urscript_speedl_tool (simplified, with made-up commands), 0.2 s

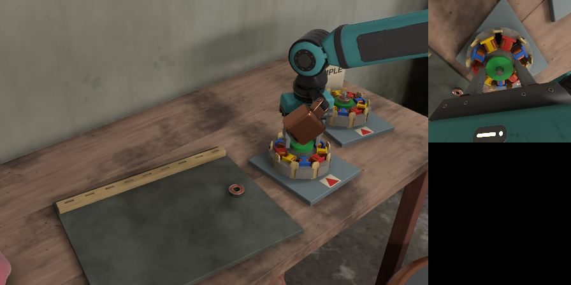R 209 634 918, 0 100 0, 99 0 16, 62. Camera 710, 0 57 82, 100 0 0

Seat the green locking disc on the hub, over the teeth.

speedl(in_tool([0.000, 0.000, 0.000, 0.00, 0.00, 0.00]), a=5)
rq_move(93)
